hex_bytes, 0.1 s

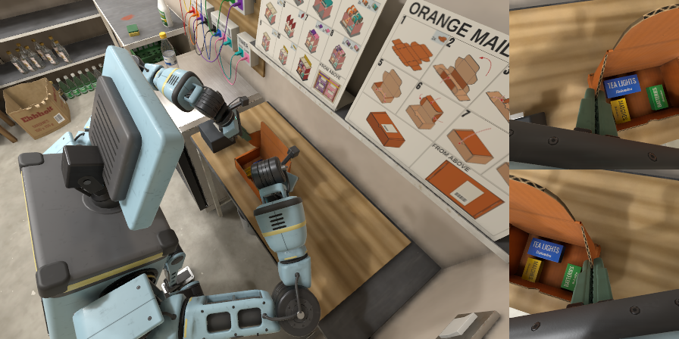R 88 686 427, 29 85 45, 86 -2 -51, 2. L -34 685 612, 53 84 10, 15 2 -99, 2. Base. Camera 1713, -1 83 56, 100 1 0

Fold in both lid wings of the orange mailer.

8127BA82C71588E97EFFA81984C84190C88969EFF2800800800
